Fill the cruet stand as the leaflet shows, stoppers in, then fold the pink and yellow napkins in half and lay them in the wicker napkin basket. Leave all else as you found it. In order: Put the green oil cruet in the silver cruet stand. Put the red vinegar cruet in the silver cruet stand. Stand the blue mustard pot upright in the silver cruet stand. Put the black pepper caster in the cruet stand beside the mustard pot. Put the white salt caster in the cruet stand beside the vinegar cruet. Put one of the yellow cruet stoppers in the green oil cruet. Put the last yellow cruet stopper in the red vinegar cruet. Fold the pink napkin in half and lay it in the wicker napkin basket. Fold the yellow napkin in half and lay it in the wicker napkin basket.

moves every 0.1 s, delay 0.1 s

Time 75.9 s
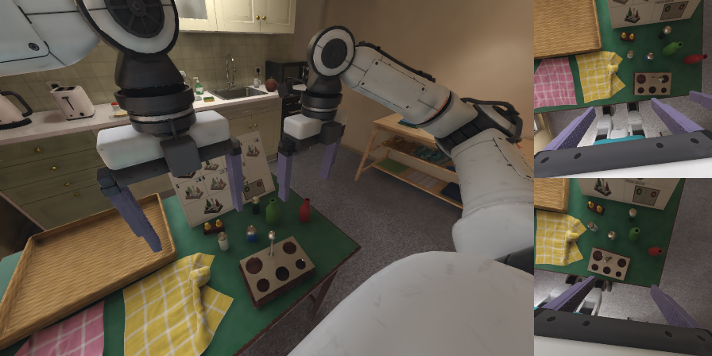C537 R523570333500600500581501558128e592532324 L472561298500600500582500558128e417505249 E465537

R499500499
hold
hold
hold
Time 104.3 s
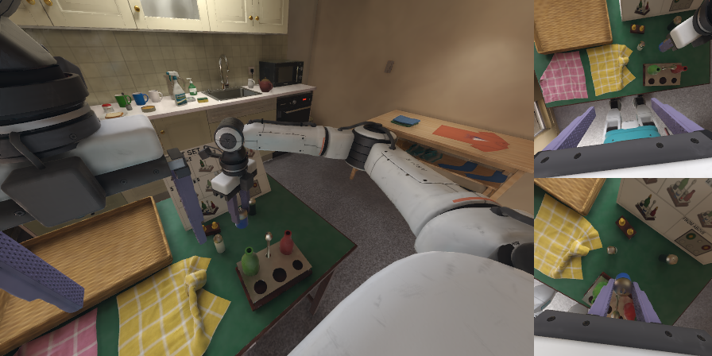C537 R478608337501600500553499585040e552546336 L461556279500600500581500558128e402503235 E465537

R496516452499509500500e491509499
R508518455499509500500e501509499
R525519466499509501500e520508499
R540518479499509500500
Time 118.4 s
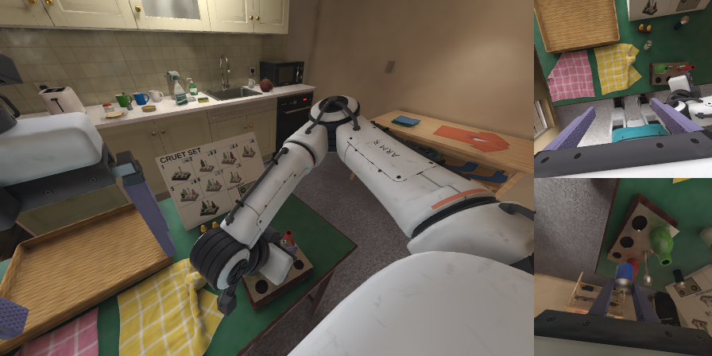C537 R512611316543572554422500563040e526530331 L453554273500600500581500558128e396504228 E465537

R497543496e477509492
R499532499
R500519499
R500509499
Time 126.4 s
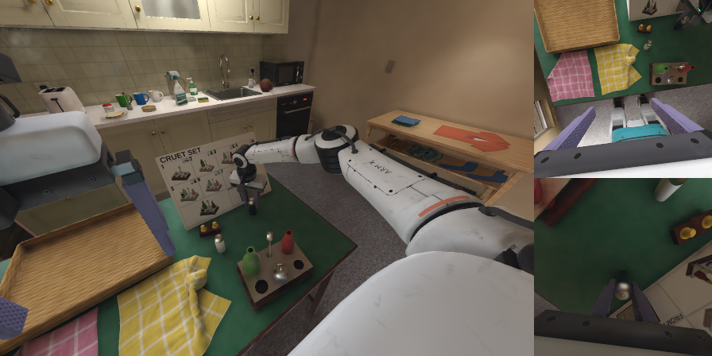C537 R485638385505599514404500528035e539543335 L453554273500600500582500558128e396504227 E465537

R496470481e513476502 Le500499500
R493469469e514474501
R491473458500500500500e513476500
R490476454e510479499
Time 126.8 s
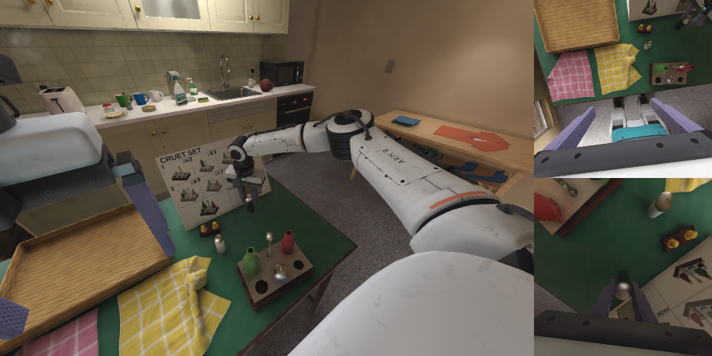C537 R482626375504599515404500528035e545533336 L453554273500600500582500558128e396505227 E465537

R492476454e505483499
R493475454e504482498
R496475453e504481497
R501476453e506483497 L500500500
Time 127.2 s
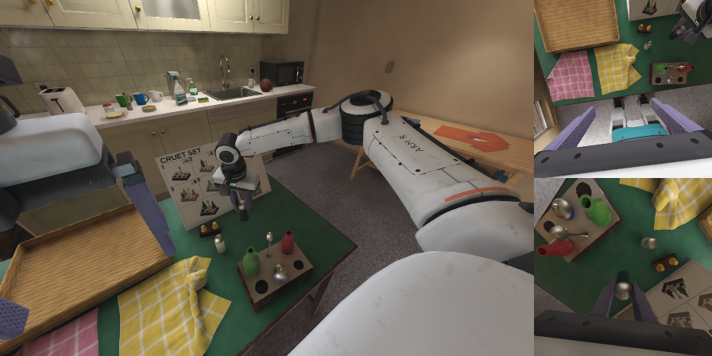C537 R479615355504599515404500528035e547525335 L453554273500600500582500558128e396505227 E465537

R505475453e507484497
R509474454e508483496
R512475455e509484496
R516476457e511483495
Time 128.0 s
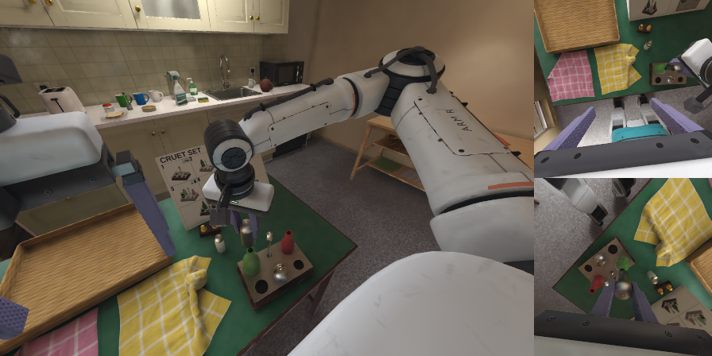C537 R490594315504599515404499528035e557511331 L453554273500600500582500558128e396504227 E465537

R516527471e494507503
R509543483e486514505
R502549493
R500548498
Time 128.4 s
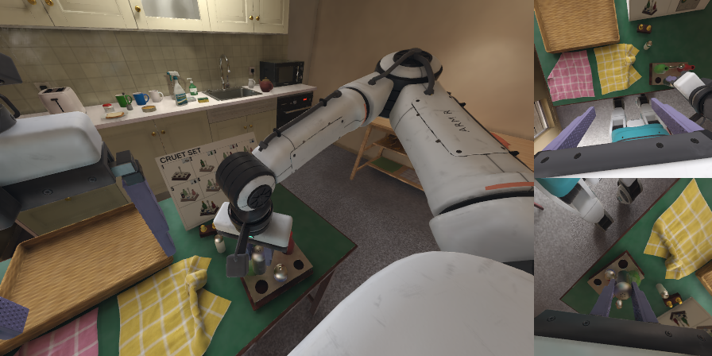C537 R496607305505599515404500528035e552517333 L453554273500600500581500558128e396504228 E465537

R500542499
R500529500
R500517500
R500508500
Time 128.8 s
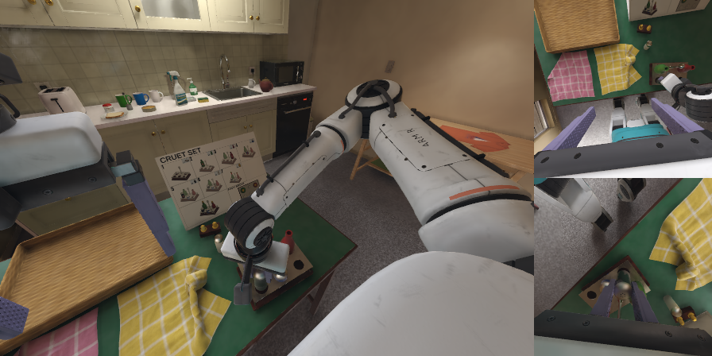C537 R496624305505599515404500528035e548526335 L453554273500600500582500558128e396504227 E465537

hold
hold
hold
R501503501
R501507501
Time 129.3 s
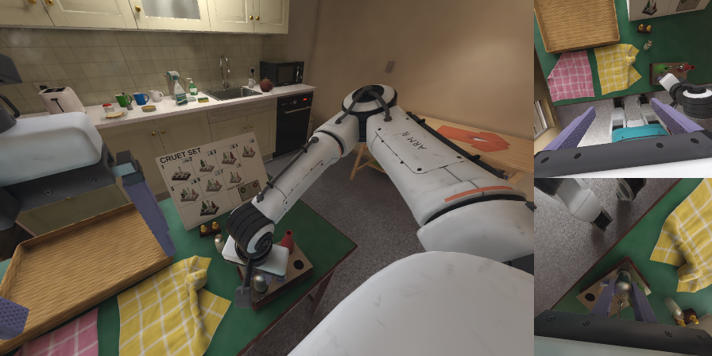C537 R496625305504599515404500528035e548526335 L453554273500600500582500558128e396504227 E465537

R501508501
R500507500
R500508500
R500510500
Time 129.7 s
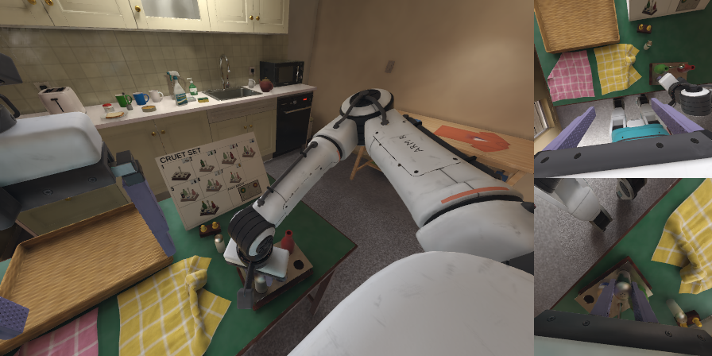C537 R496629305504599515404500528035e547529335 L453554273500600500582500558128e396504227 E465537

R500513500
R500514500e494506500
R500511500
R500507500
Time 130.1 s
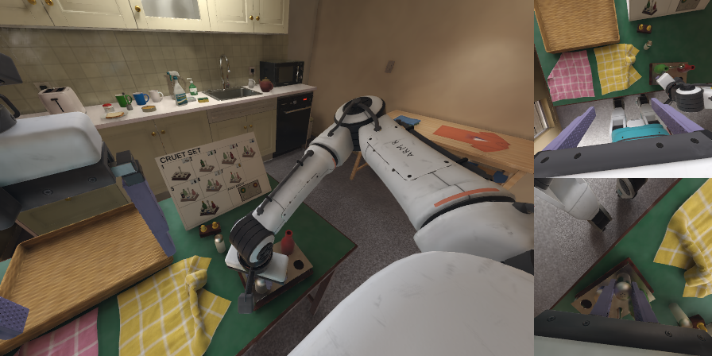C537 R496634305505599515404500528035e545532336 L453554273500600500581500558128e396504227 E465537

R500503500
R500501500
hold
hold
R500501500500500500510
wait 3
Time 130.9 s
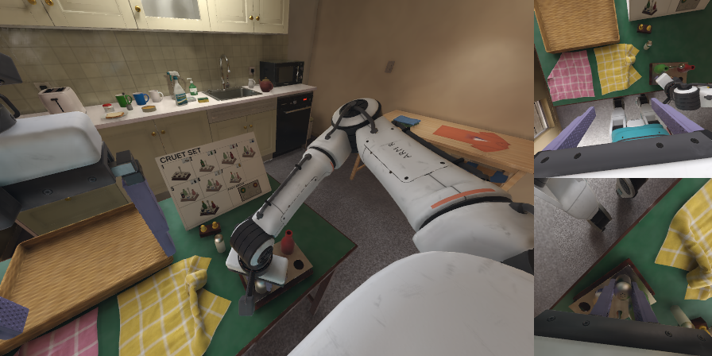C537 R496636305505599515404500528035e545532336 L453554273500600500582500558128e396504228 E465537

hold
hold
hold
hold
R500493500
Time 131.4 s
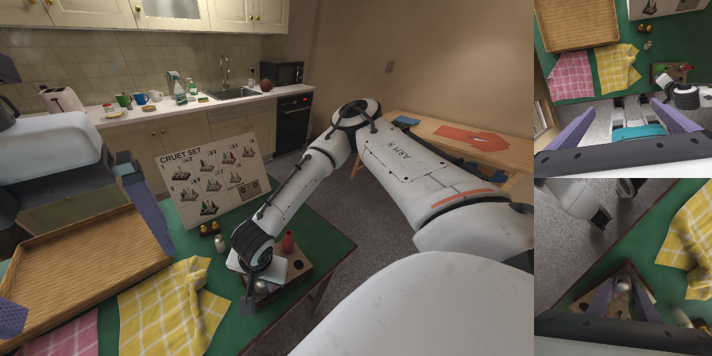C537 R496636305505599515404500528045e545532336 L453554273500600500582500558128e396504227 E465537

R499484500
R497472500
R494464500500502500510
R484471501500508500500
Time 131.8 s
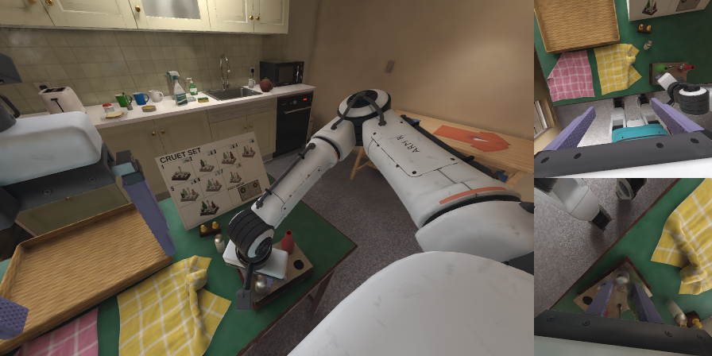C537 R495624305504599515404500529045e547526335 L453554273500600500582500558128e396504227 E465537

R474484502500515500500
R469493503500518499500e471496496
R469497504499519500500e472499495
R470498509500519500500
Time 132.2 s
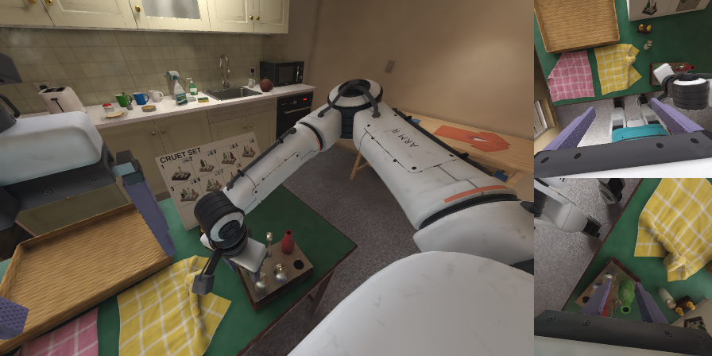C537 R483620307508599513415500552055e537524333 L453554273500600500582500558128e396504228 E465537

R473498515500518500500
R478498522500518501500
R483499528500518501500
R489500532500519501500
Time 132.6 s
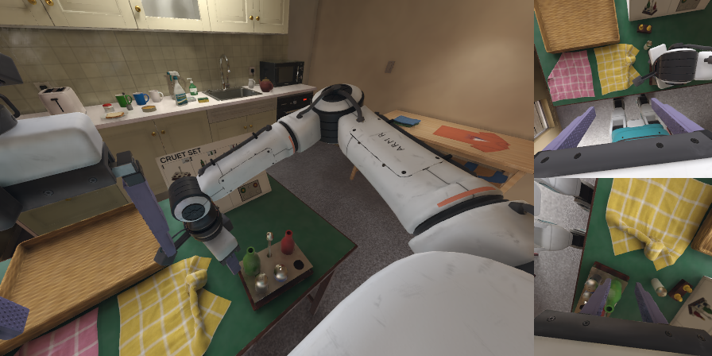C537 R473619316512599510433501574055e531526332 L453554273500600500582500558128e396504228 E465537

R491501533500519500500
R489504534501518500500e494505499
R485508534501517501500e487506497
R480513533501515501500
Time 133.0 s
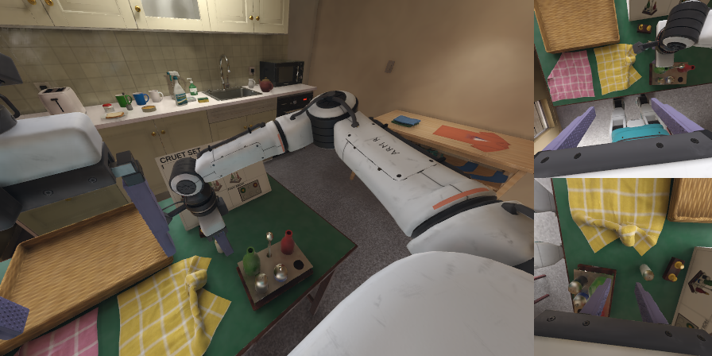C537 R467621331514599506456500590055e529528332 L453554273500600500581500558128e396504227 E465537

R476516530500512500500
R480514522500508500500
R488510513501505501500
R494505506
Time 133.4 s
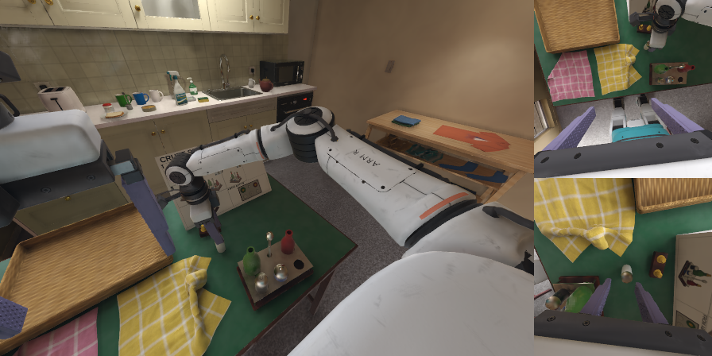C537 R460626340515599504470501595055e520535330 L453554273500600500582500558128e396504227 E465537

hold
hold
hold
R500506500500500500492
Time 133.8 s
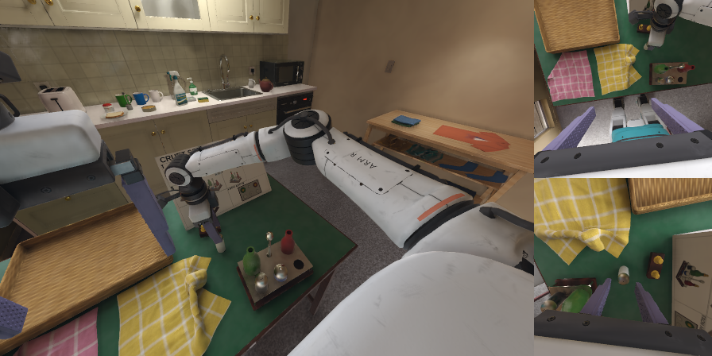C537 R459627341514599505470500595055e520535329 L453554273500600500582500558128e396504227 E465537

R500514500
R500522500
R500524500
R500521500
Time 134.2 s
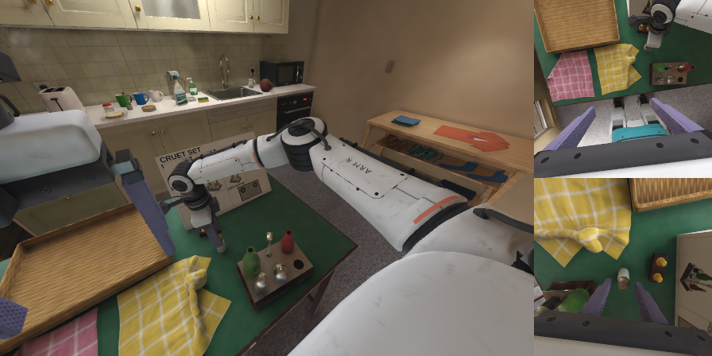C537 R459635341514599504470500595047e519541329 L453554273500600500582500558128e396504227 E465537

R500514500e495504498
R500507500e497502499
Re500501500
hold
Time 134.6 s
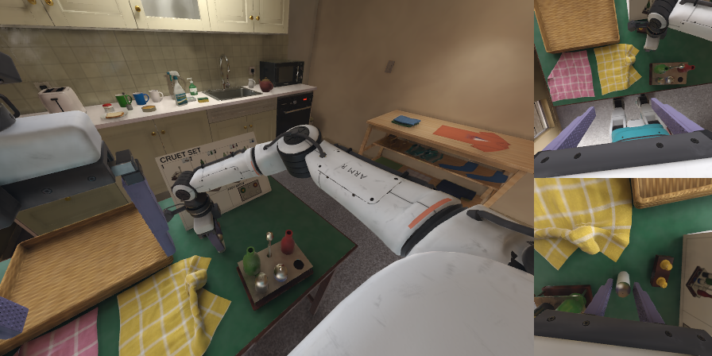C537 R459639341514599505470500595047e518543328 L453554273500600500582500558128e396504227 E465537

R500500500500500500492
hold
hold
hold
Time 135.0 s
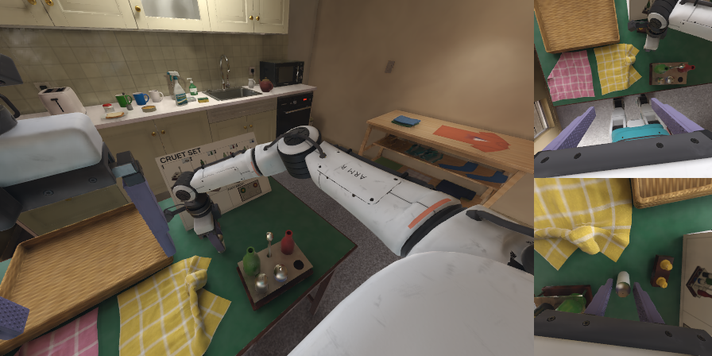C537 R459639341514599505470500595040e518543328 L453554273500600500582500558128e396504227 E465537

R500500500500500500492
hold
R500500500500500500492
hold
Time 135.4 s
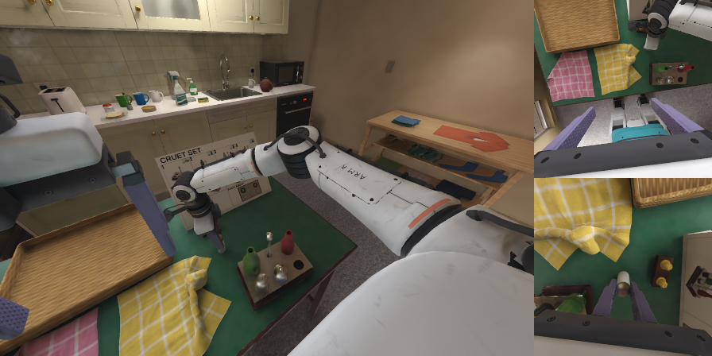C537 R459639341514599505470500595030e518543328 L453554273500600500581500558128e396504227 E465537

hold
hold
R500493500500500500492
R501484500
R507472498500502500500
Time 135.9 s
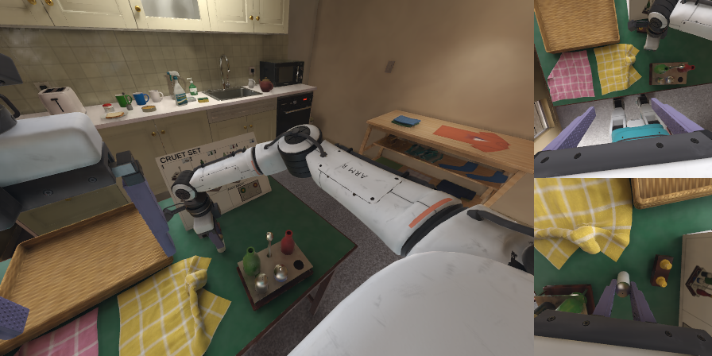C537 R459636341514599505470500595030e519541329 L453554273500600500582500558128e396504227 E465537

R516462495500504500500
R525458492500506500500e527468509
R532457490499507499500
R535457490499508499500
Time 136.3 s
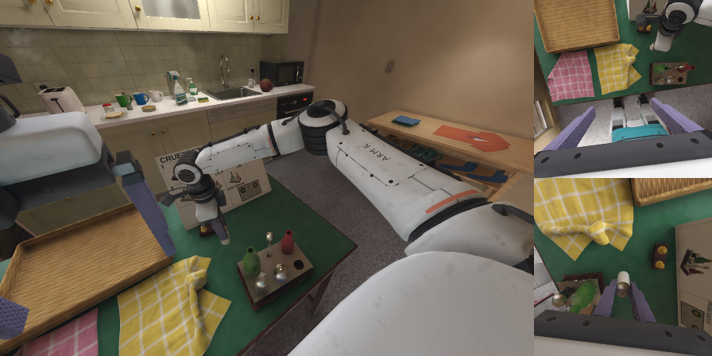C537 R469618338514599504478499597030e531528333 L453554273500600500581500558128e396504227 E465537

R536457490499508499500
R536458489499508499500
R535458489500508499500e537476498
R535457489500508499500e536477495
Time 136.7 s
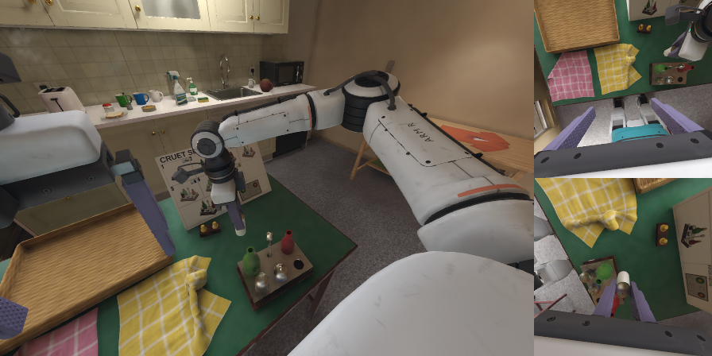C537 R484600333514599502489499599030e548518333 L453554273500600500582500558128e396504227 E465537

R536458489499508499500e537482494
R538462488499508499500e539487493
R541470488499507499500e540491491
R541494488499505499500
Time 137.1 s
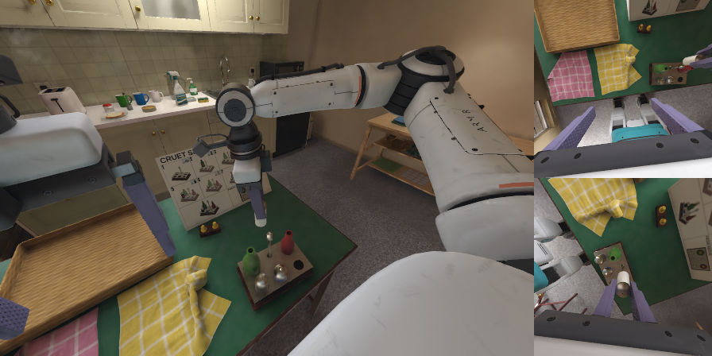C537 R501584328514599500501500600030e566512330 L453554273500600500582500558128e396504227 E465537

R538521488499504499500
R531540491500503499500
R524548493500502499500
R521550493500502500500e515522500
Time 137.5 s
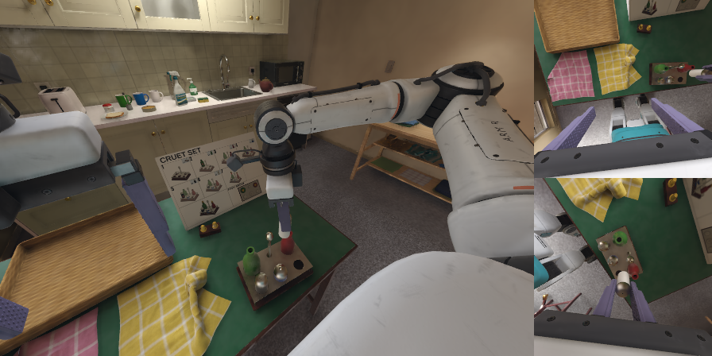C537 R515599324515599499505500600030e578520329 L453554273500600500582500558128e396504227 E465537

R520550494500502500500e513519499
R519547494500502500500e511518499
R516542494e510518499
R512530496500501500500e508513499
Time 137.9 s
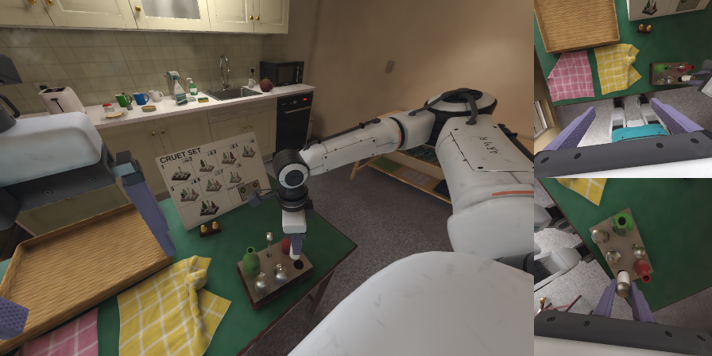C537 R523619321515599499508500600030e583528329 L453554273500600500581500558128e396504227 E465537

R508518498e506512499
R503508499e503506500
hold
hold
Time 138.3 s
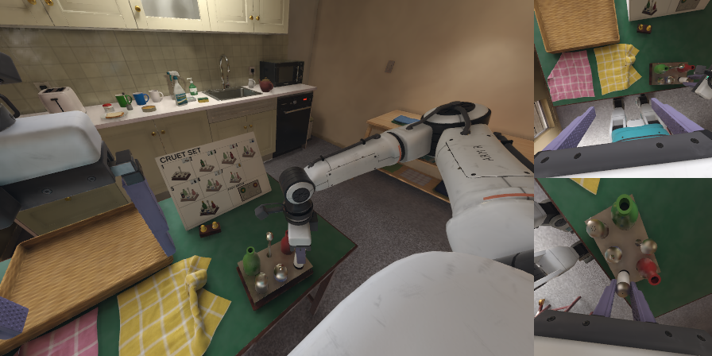C537 R525625320515599499509500600030e585532329 L453554273500600500582500558128e396504227 E465537

hold
R501503500
R502507501
R501508501
R500508500
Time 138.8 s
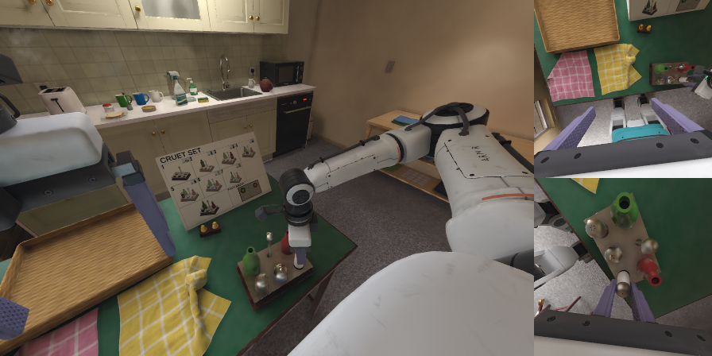C537 R526627320516599499509500600030e584533329 L453554273500600500582500558128e396504227 E465537

R500509500
R500510500
R500512500
R500514500e499512501
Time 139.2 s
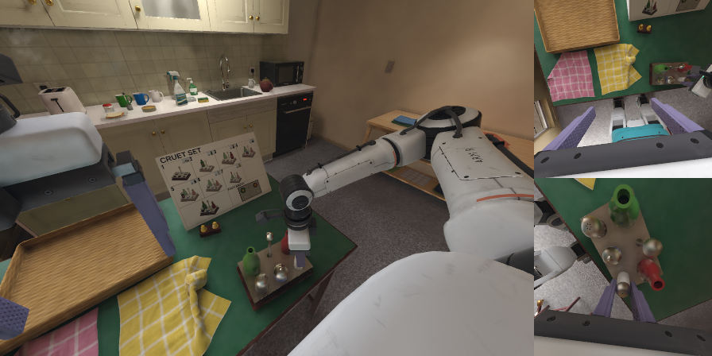C537 R526631321516599499509500600030e583534330 L453554273500600500582500558128e396504227 E465537

R500512500
R500507500
R500503500
hold
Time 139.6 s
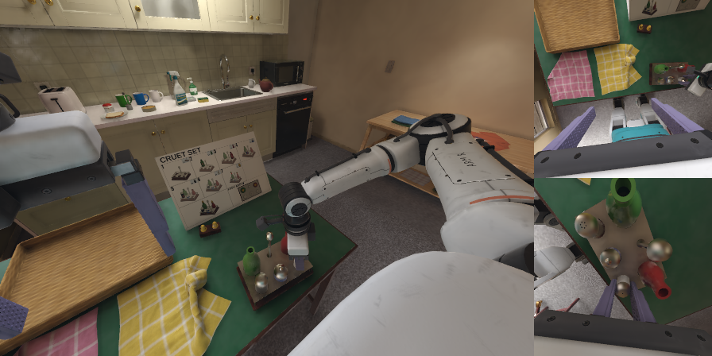C537 R526635321516599499509500600030e583537330 L453554273500600500581500558128e396504227 E465537

hold
R500501500500501500510
hold
R500501500500500500500
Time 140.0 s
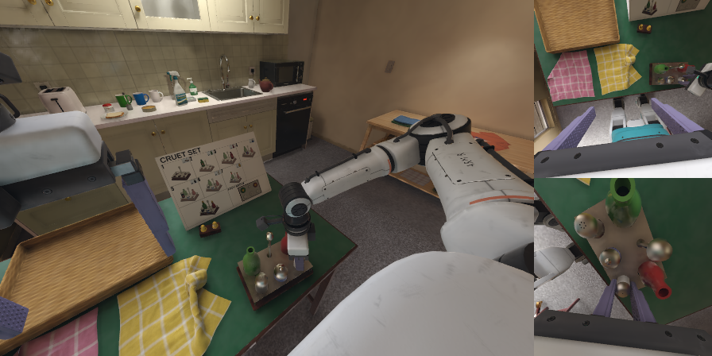C537 R526635321516599499509500600030e583537330 L453554273500600500582500558128e396504228 E465537

hold
hold
hold
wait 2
R500494500
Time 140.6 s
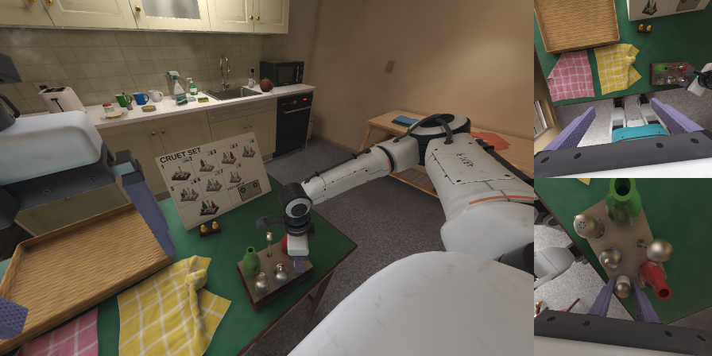C537 R526635321516599499509500600040e583537330 L453554273500600500582500558128e396504227 E465537

R500486500
R500473500
R500462500
R500453500
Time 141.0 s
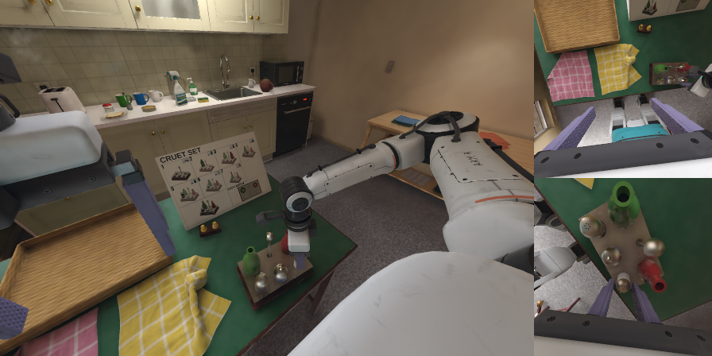C537 R526627321515599499509500600040e586534328 L453554273500600500582500558128e396504227 E465537

R497451501500500500494
R485457506500501502500
R471467513500502504500e482484506
R458482518501503506500e473485510
